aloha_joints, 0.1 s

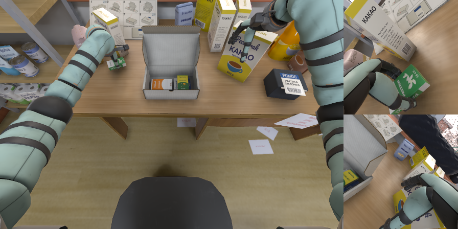R joints 65 51 -16 104 98 -122 80, 587 -217 973, -6 10 -99, 99 10 -5, 81, tips 12 -12 103, 18 90 104, 4 90 105. L joints 68 34 -26 59 48 -90 74, 730 283 799, 0 0 -100, -90 -44 0, 47, tips 13 -9 105, 18 -68 105, 3 -69 105. Torso joints 158. Base. Head 0 48. Camera 194 0 1250, 47 0 -88, 0 -100 0
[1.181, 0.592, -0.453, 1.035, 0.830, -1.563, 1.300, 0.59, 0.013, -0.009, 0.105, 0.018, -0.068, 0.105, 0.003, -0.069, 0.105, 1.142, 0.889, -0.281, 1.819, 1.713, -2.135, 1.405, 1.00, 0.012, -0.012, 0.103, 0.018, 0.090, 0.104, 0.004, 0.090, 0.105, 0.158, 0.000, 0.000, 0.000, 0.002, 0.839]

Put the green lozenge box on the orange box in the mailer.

[1.097, 0.672, -0.427, 1.323, 0.961, -1.761, 1.395, 0.40, 0.013, -0.021, 0.104, 0.018, -0.061, 0.104, 0.003, -0.066, 0.104, 1.143, 0.891, -0.281, 1.821, 1.716, -2.137, 1.407, 1.00, 0.012, -0.012, 0.103, 0.018, 0.090, 0.104, 0.003, 0.091, 0.105, 0.157, 0.000, 0.000, 0.000, 0.003, 0.839]
